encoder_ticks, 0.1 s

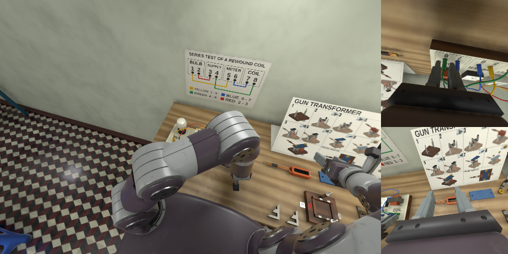R joints 46 -4 38 119 110 38 32, 416 -375 244, 79 1 -61, 2 -100 0, 49. L joints -52 32 34 102 67 -29 -21, 402 -83 72, 59 -2 -81, 5 100 1, 21. Torso joints 716. Base. Camera 14 20 784, 58 19 -80, 31 -95 0
2576,2000,2484,3406,3296,2480,2410,49,1459,2409,2429,3204,2811,1715,1806,21,716,0,0,2048

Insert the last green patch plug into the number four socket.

2577,2001,2480,3419,3246,2509,2409,55,1435,2325,2377,3305,2904,1726,1738,23,716,0,0,2048
